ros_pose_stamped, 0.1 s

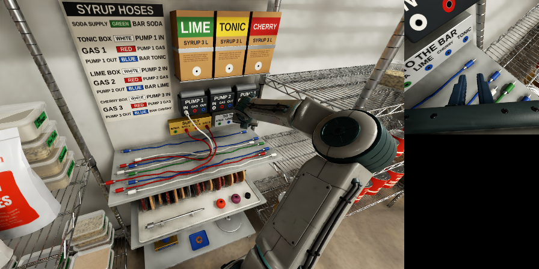R 581 -368 108, 52 -49 -70, -69 -72 0, 18. Base. Head -23 34. Camera 5 115 532, 76 -33 -56, -39 -92 0
pose: {position: {x: 0.5812, y: -0.3676, z: 0.1078}, orientation: {x: 0.856, y: -0.343, z: 0.359, w: 0.143}}
gripper: {position: 0.0176}
base: {forward: 0.0000, left: 0.0000, turn_left: 0.000}
head: {pan: -0.405, tilt: 0.594}

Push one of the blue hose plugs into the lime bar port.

pose: {position: {x: 0.6047, y: -0.3884, z: 0.0914}, orientation: {x: 0.840, y: -0.380, z: 0.355, w: 0.157}}
base: {forward: -0.0001, left: 0.0000, turn_left: 0.000}
head: {pan: -0.404, tilt: 0.595}
